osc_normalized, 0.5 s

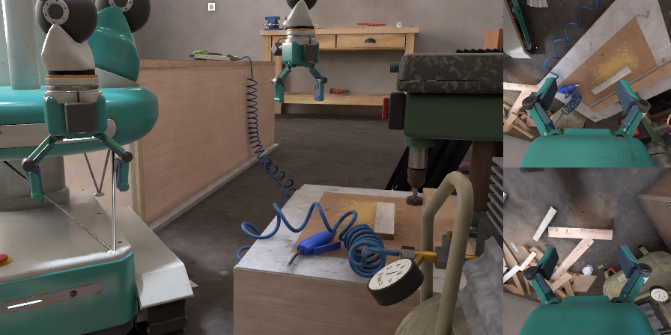R 437 36 173, 0 0 -100, 0 100 0, 96. L 179 557 260, 0 0 -100, 0 100 0, 96. Camera 1085 -52 346, -86 46 -22, 47 88 0

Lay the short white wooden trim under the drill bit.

[0.000, 0.000, 0.000, 0.000, 0.000, 0.000, -1.00, 0.001, -0.001, -0.002, 0.000, 0.000, 0.000, -1.00]
